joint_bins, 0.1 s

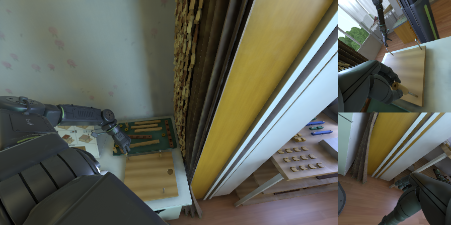R joints -25 38 -33 86 -10 -17 43, 222 -260 655, -9 -3 -100, 95 29 -10, 81, tips 13 -10 103, 18 89 104, 3 90 105, -11 90 102, -24 88 86. L joints -16 85 -28 87 132 -58 -122, 277 450 880, 0 0 -100, 3 100 0, 10, tips 12 -28 104, 20 -51 105, 5 -49 105, -9 -36 47, -18 -35 43. Torso joints 844. Base. Head 35 45. Camera 118 48 1517, 58 41 -70, 58 -81 0

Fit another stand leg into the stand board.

128 128 128 128 128 128 128 255 128 128 128 128 128 128 128 128 128 128 128 128 128 128 128 130 124 128 125 124 126 129 0 128 128 128 128 128 128 128 128 128 128 128 128 128 128 128 128 128 128 128 128 128
